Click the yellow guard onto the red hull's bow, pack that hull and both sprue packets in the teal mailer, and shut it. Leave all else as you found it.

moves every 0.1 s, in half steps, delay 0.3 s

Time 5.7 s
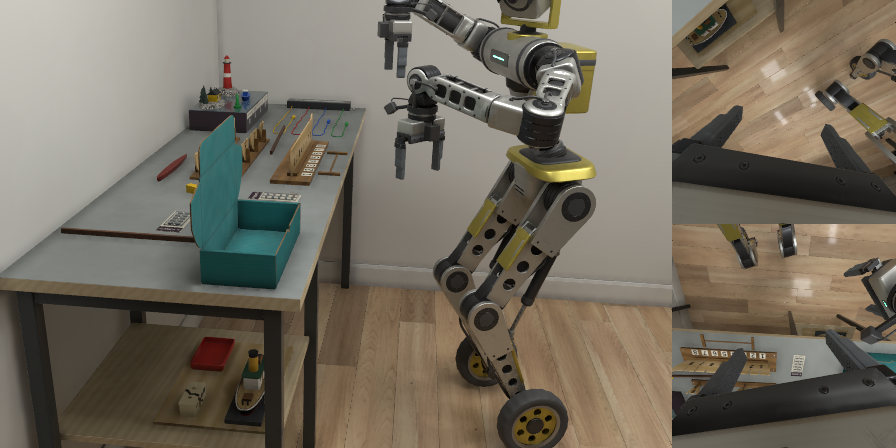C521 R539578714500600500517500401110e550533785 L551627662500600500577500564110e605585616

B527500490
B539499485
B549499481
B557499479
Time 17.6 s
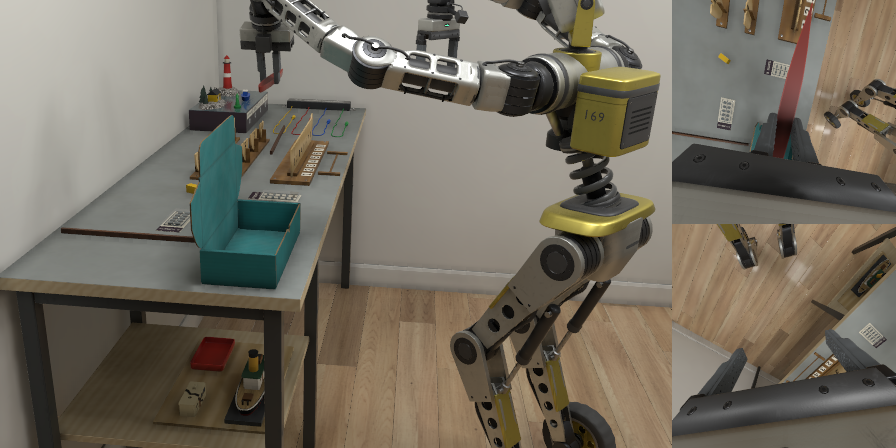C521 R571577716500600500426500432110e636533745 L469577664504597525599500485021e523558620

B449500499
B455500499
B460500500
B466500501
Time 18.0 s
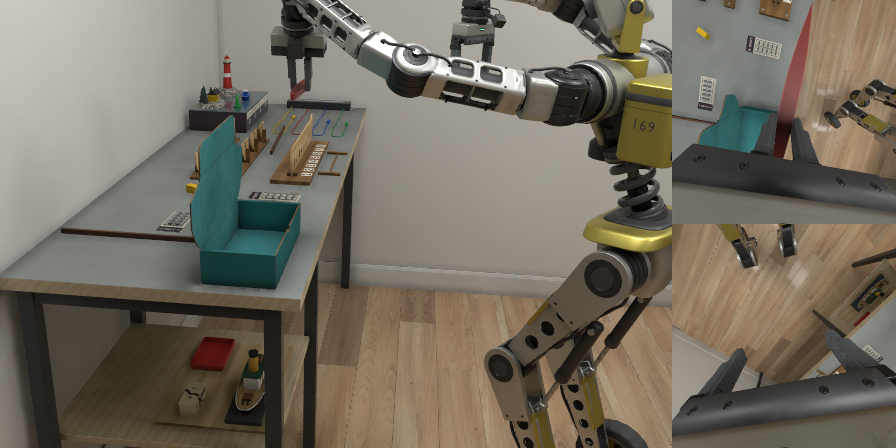C521 R588577698500600500426500432110e653533727 L486577646504597526599500485021e540558602

B472500500
B479500500
B486500500
B493500500
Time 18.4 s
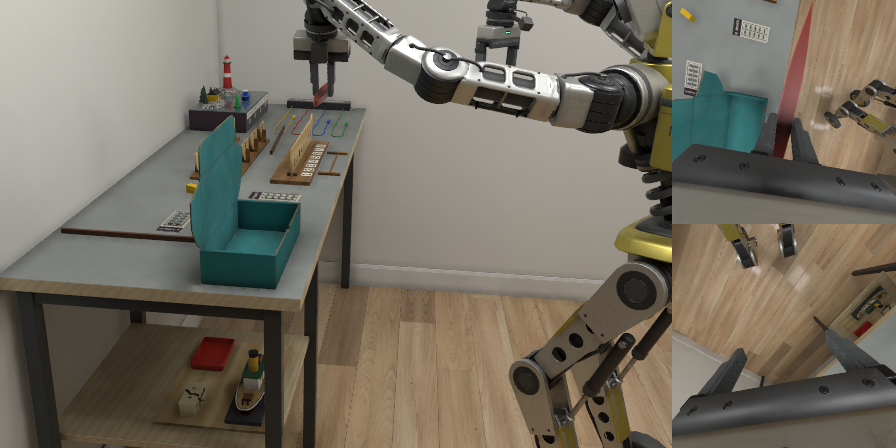C521 R597577688500600500426500432110e661533718 L496577636504597526599500485021e548558593

B500500502
B508500508
B516500518
B524501528
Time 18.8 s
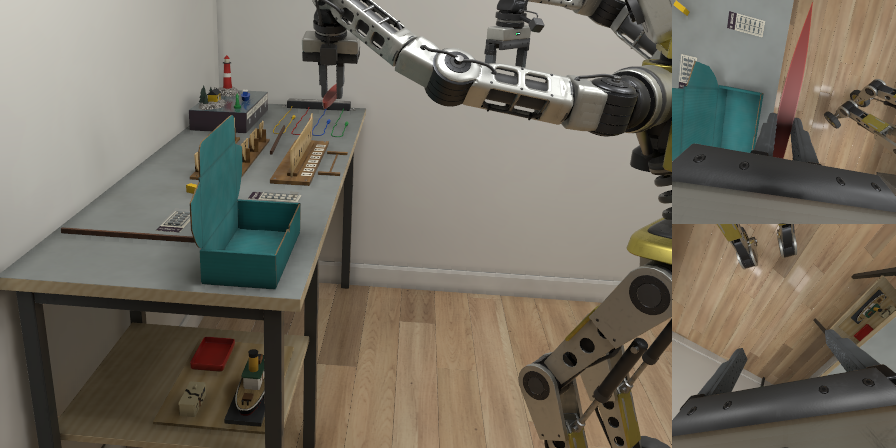C521 R601577684500600500426500432110e666533713 L499577632504597525599500485021e553558588

L499502499 B531501537
B539502545
R499500499 L499502499 B546502552
B552503559
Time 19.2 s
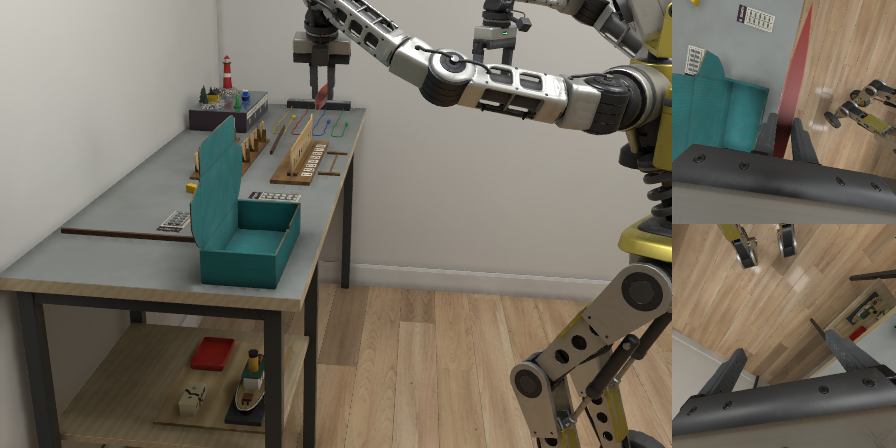C521 R589577685500600500432500427110e651533719 L491577625502597526600500493021e548558585

L499502499 B557503566
R499500499 L500500497 B561504571
B565505575
B567505578
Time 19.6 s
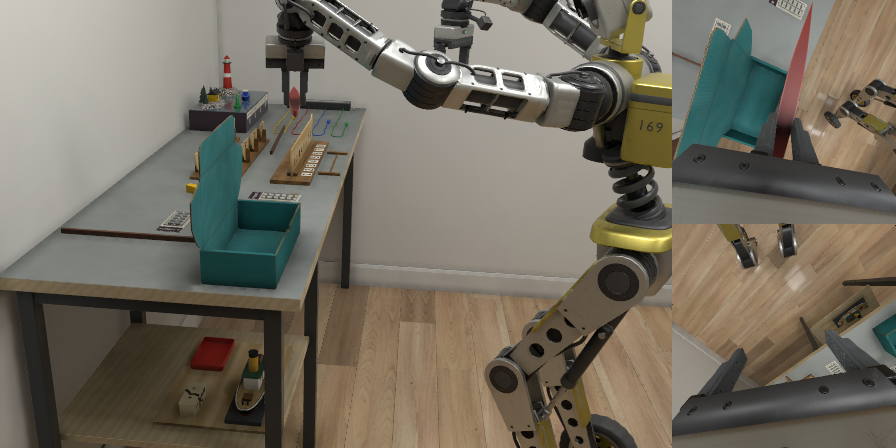C521 R561577683500600500446500416110e617533727 L476577607497597526599500510021e539558578

B569505580
B570505581
B570505580
B568505578
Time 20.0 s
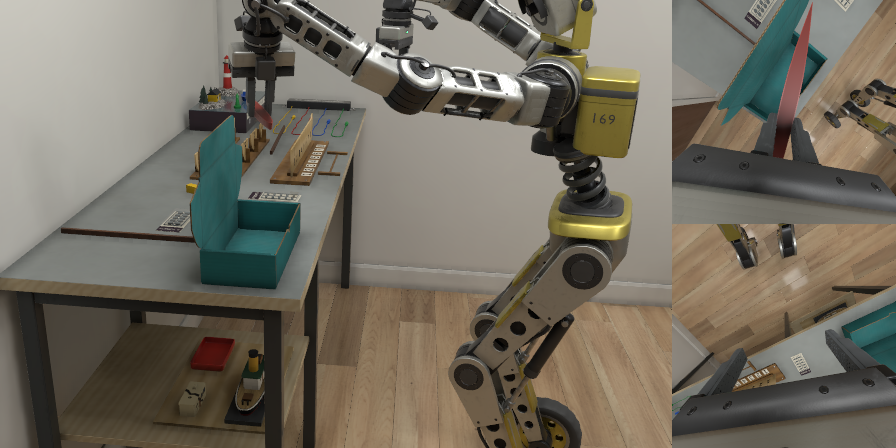C521 R527577674500600500467500405110e570533730 L462577580492597524594500533021e530558566

L501500499 B566505576
R501500499 B563505573
B558504568
L500500500 B553503562
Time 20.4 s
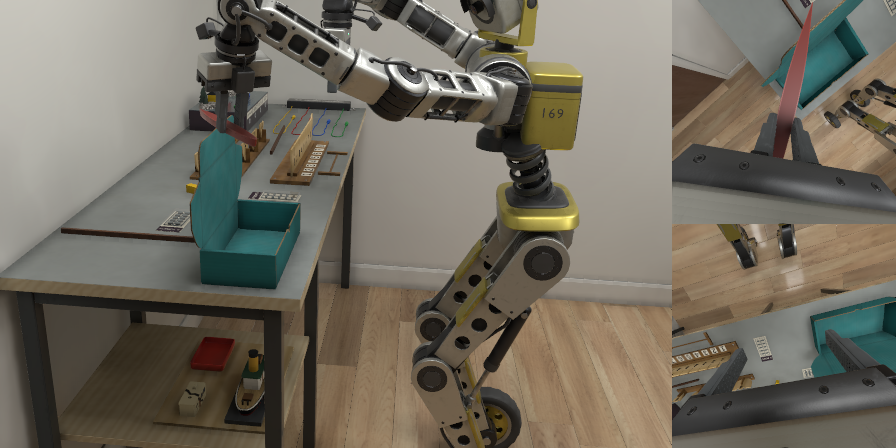C521 R498578658500600500488500401110e534533724 L454577553487597522585500552021e524558556

B548502555
B542502548
L499500501 B534501539
B526501531
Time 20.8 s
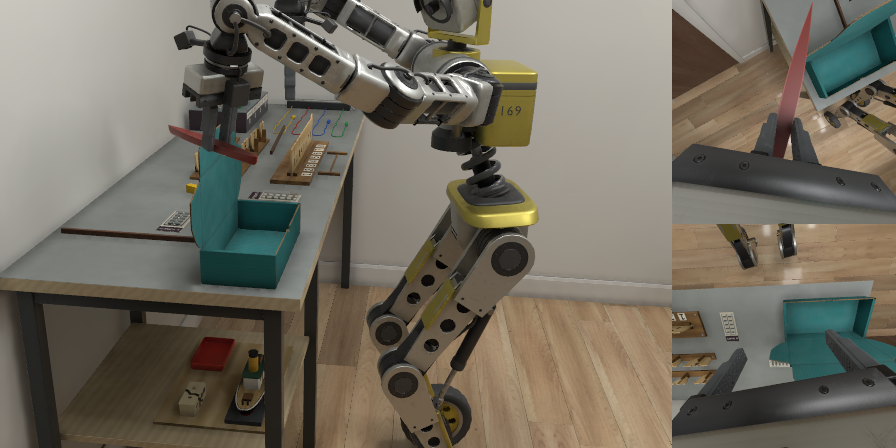C521 R472578636500600500510500401110e488533705 L453577524482597519572500570021e520558540

B519500522
R500498503 L501498501 B511500513
L499498501
L500498503
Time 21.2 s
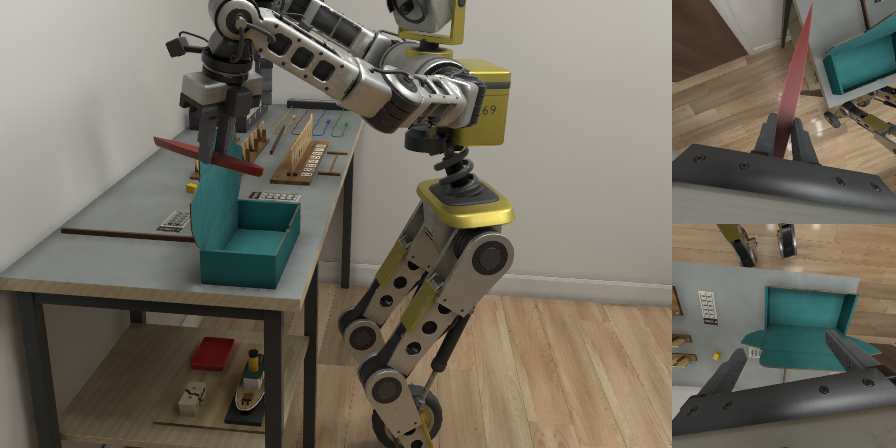C521 R462578624500600500520500402110e472533695 L454577511480597517564500577021e520558534

R501500501
hold
hold
hold
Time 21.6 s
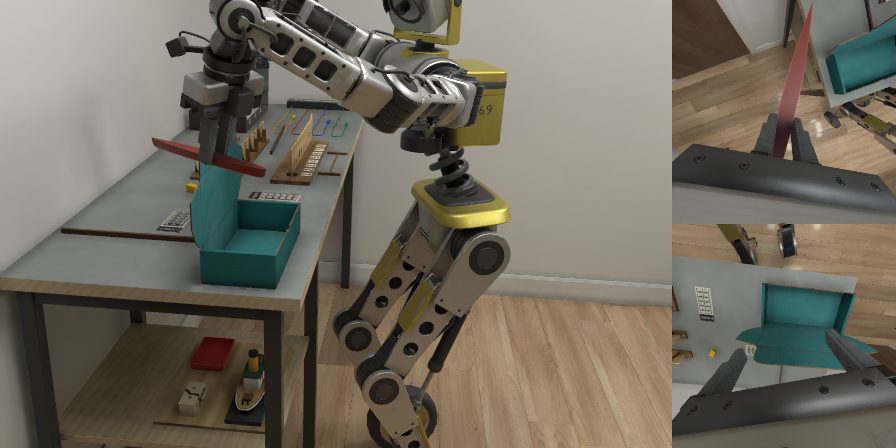C521 R462577624500600500521500402110e470533695 L454577510480597516564500577021e520558534

R472502545500510503493
R446504589499520507486
R433504609499524507500
R435504606499524507493
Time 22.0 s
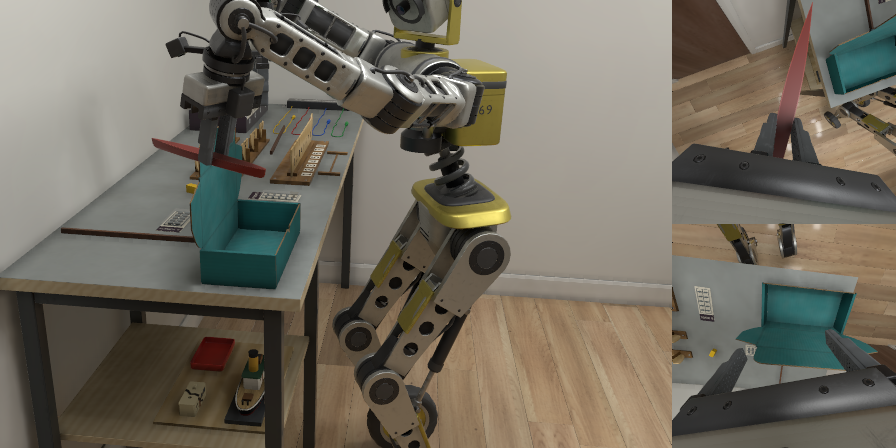C521 R460578627499600500518501402103e470534698 L454577510480597517564500577021e520558534

R437504605500524508500e508508589
R437506605500524508493e514508583
R438512603502524507500e515512573
R441522597502524507492
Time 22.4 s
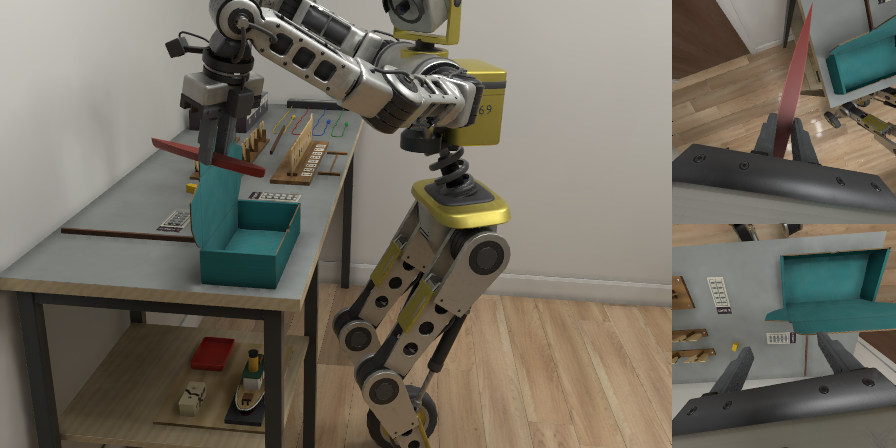C521 R445579651493600500500500400089e469536719 L454577510480597517564500577021e520558534

R446540589502524507500
R451560580502524507493
R455578573503524508500
R459590566503524508493
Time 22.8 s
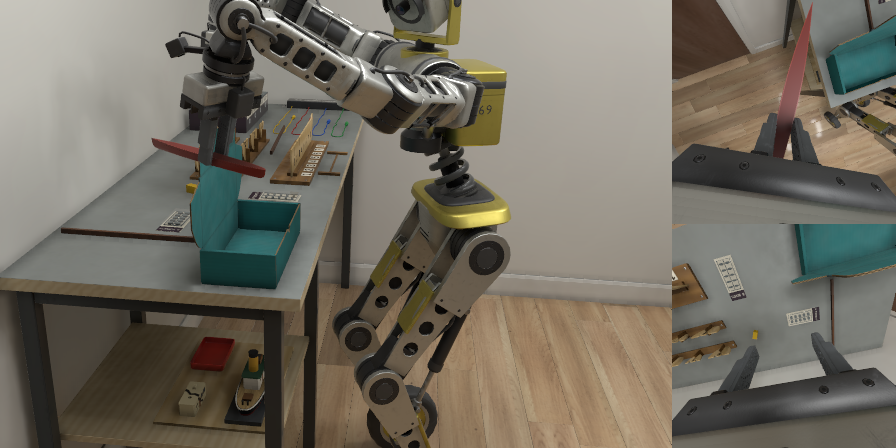C521 R432584672488599502482500402074e472540734 L454577510480597517564500577021e520558534

R462598563503524508500
R465600562503524508493e504538528
R463598564503524508500e504534522
R462598563502524507493e502538518
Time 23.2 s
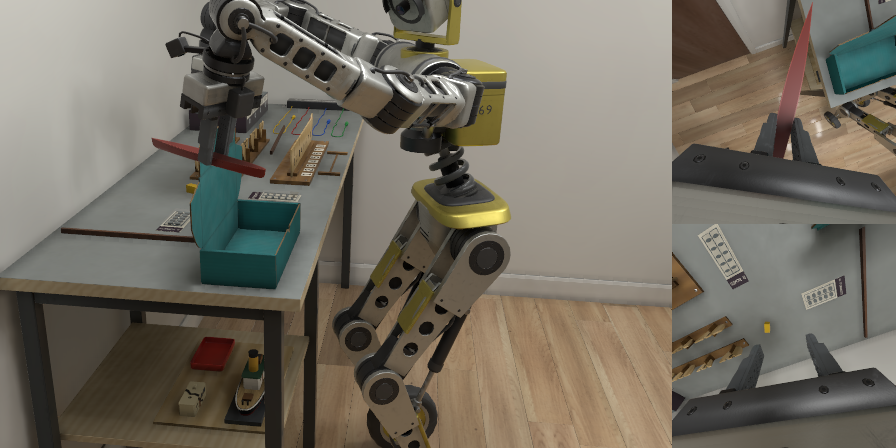C521 R423603687483598507464500407060e473550743 L454577510480597517564500577021e520558534

R462598563503524506500e499542513
R466592558505522507500e497536506
R480556536503514506500
R494518513
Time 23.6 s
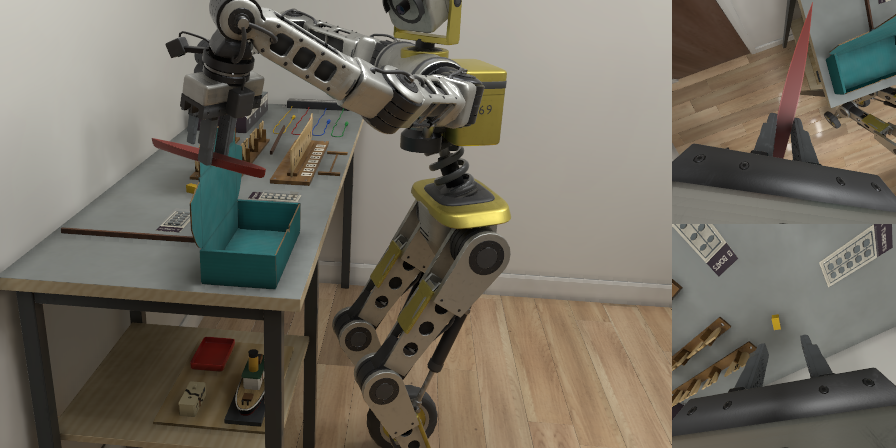C521 R415625701480597512448500415046e473558747 L454577510480597517564500577021e520558534

hold
hold
hold
R497542503
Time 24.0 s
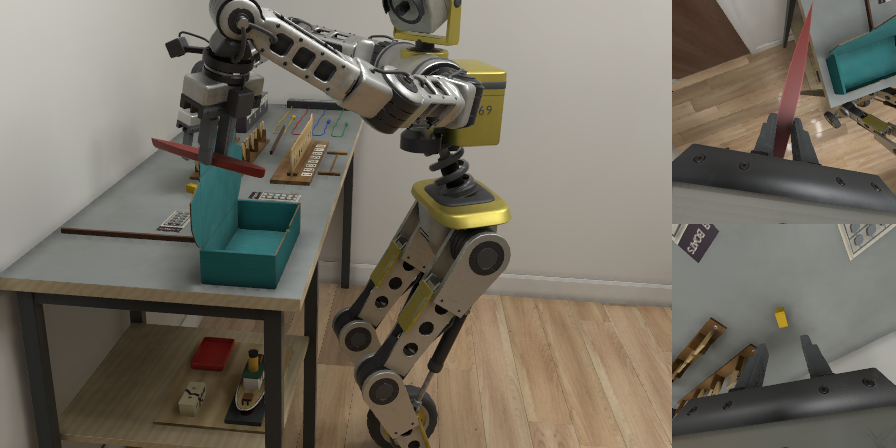C521 R412632706479597515442500418046e473561747 L454577510480597517564500577021e519558534

R495584506
R495596506
R497582503500498500500
R500558500
R501536499
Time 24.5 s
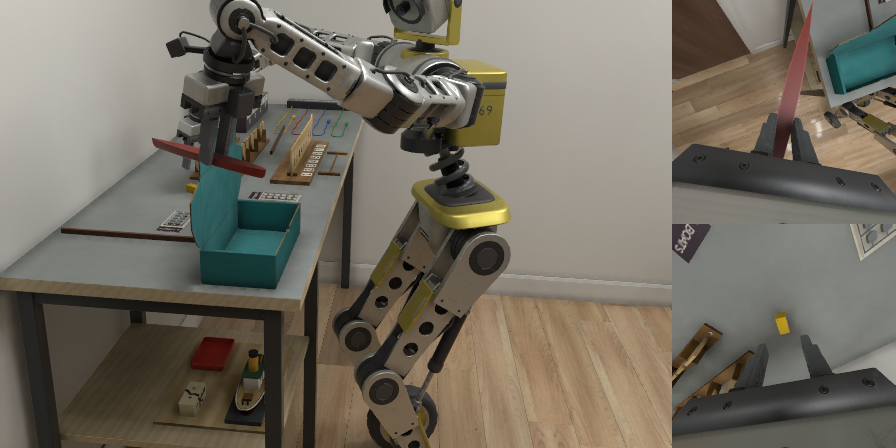C521 R412644707479597515442500418046e471567745 L454577510480597517564500577021e519558534

R500516500
R500504500500500500460
R500500500500500500460
R500502500500500500463
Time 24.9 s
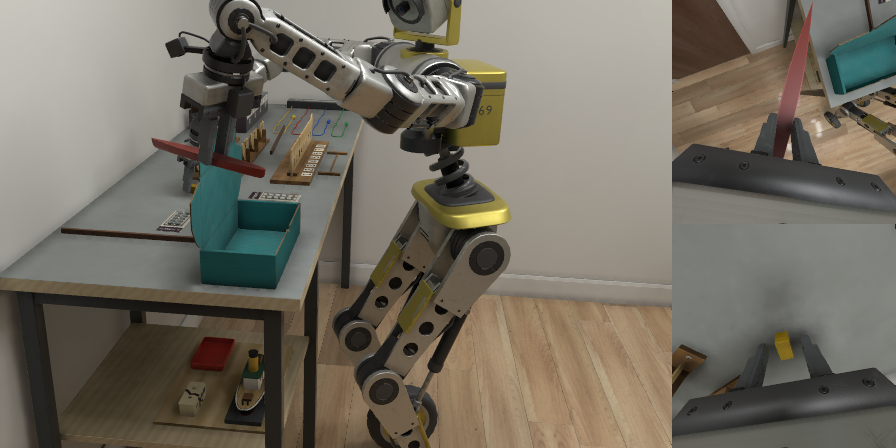C521 R412655707479597515443500418046e470571744 L454577510480597517564500577021e519558534

hold
hold
hold
hold
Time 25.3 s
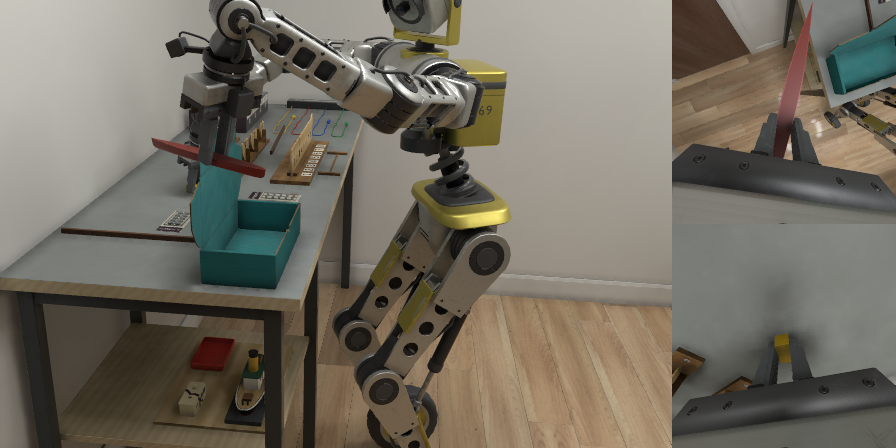C521 R412655707479597515443500418017e470571743 L454577510480597517564500577021e519558534

hold
R500472500 L508472545500512500500e517492491
R500438500 L515448593500524500500e533480484
R501408499 L523444614500530500500e536474487
R505394494500494500500 L523456614501530499500e531474493
R516392482500482500500 L524472616501530499500e527474495
R527398468500468500500 L522486621503530500500e522478496
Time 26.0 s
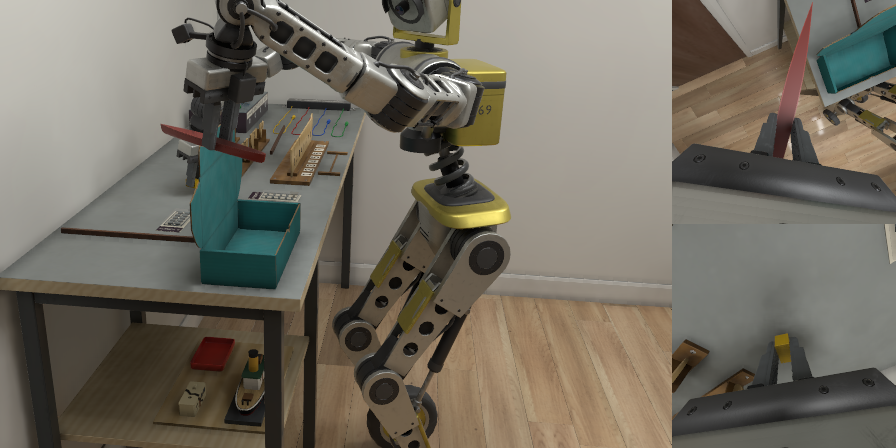C521 R412647707479597515443500418017e472566746 L456570523482597518572501569021e525555531

R538404456500456500500 L522506615503530500500e511494497
R544408446501448499500 L520526605501530499500e507510495
R547412443501444499500 L517556586501530499500
R550414440500444500500 L513578569503530500500
